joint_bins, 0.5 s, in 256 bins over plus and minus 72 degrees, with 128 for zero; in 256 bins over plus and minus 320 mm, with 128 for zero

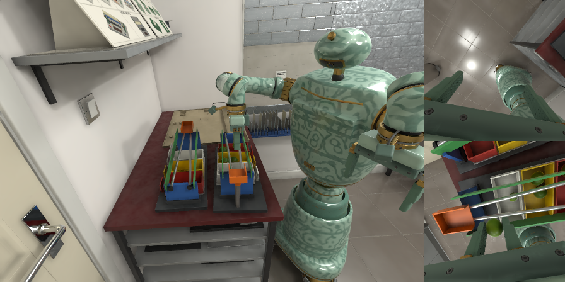R joints 114 24 -85 95 -115 111 63, 513 -56 203, 6 13 -99, -46 -88 -14, 29. L joints 13 138 8 123 160 -84 53, 384 331 249, 1 0 -100, 0 -100 0, 110. Torso joints 237. Base. Camera 848 488 592, -35 -79 -50, -90 43 -6

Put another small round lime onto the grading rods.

122 103 125 96 125 119 125 61 128 128 128 128 128 128 128 255 128 128 128 128
